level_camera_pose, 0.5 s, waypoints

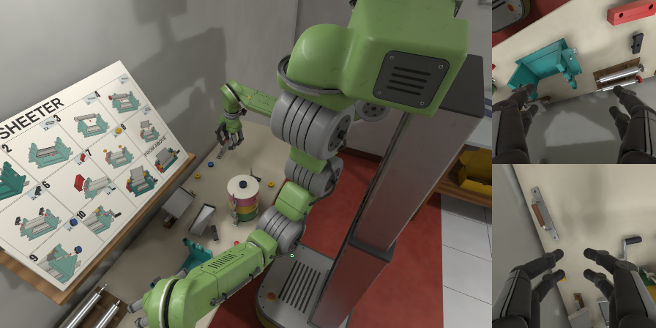R -88 731 873, -13 99 10, 76 16 -62, 30, tips 18 -23 147, 18 23 147, -18 23 146, -18 -23 147. L -219 682 240, -38 85 36, -77 -7 -64, 118, tips 19 67 147, 18 -67 147, -18 -67 147, -18 67 147. Base. Camera 1679, -1 70 71, 100 2 0
R478683468487599510576516438030t500500500i500500500m500500500r500500500 L445671310462585536423493436118t500500500i500500500m500500500r500500500 B500500500

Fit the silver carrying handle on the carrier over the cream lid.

R473696499476597509590526465030i500501500 Lt500500501r500499500
